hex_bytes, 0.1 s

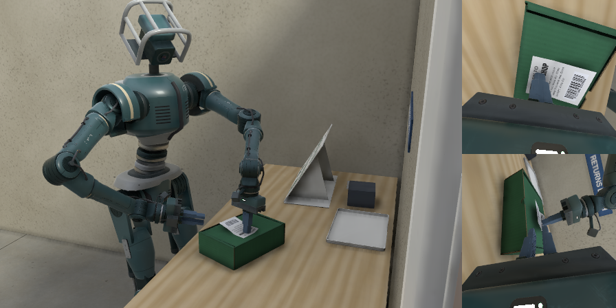R -106 656 1438, 98 19 7, 20 -97 -14, 14. L 49 676 1403, -5 100 -7, -71 1 70, 0. Base. Camera 768, 0 28 96, 100 1 0

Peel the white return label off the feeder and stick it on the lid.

7CD8157B1800800800DF6800800800800800800FF4800800800
